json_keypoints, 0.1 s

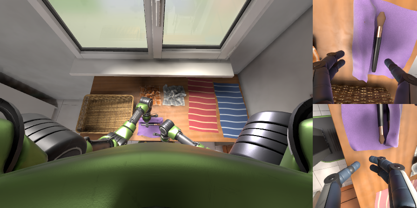R 204 -61 76, 26 -1 -97, 96 -7 26, 21, tips 0 -20 146, 12 18 147, -12 18 147. L 322 72 52, 1 0 -100, -100 2 -1, 94, tips 0 56 146, 12 -55 147, -12 -55 146. Base. Head 0 69. Camera 88 -1 1027, 36 0 -93, 0 -100 0
{"right": {"points": [172.7, -60.4, 192.0, 184.2, -59.6, 70.9, 223.5, -62.5, 81.4], "thumb": [0.0, -19.6, 145.7], "index": [11.5, 18.1, 146.6], "middle": [-11.5, 18.4, 146.8]}, "left": {"points": [320.3, 71.5, 172.2, 264.7, 72.9, 51.6, 378.4, 70.1, 52.7], "thumb": [0.0, 56.0, 145.8], "index": [11.5, -55.1, 146.8], "middle": [-11.5, -54.6, 146.4]}, "base": [0.0, 0.0, 0.000], "head": [-0.001, 1.200]}

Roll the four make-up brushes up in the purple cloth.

{"right": {"points": [168.0, -59.7, 188.7, 179.4, -58.4, 67.6, 218.3, -61.4, 78.0], "index": [11.5, 17.8, 146.5], "middle": [-11.5, 18.1, 146.7]}, "left": {"points": [320.5, 70.0, 166.7, 264.0, 71.6, 46.5, 377.9, 68.9, 46.9], "thumb": [0.0, 56.3, 145.8], "index": [11.5, -55.5, 146.7], "middle": [-11.5, -55.0, 146.7]}, "base": [0.1, 0.0, 0.000]}
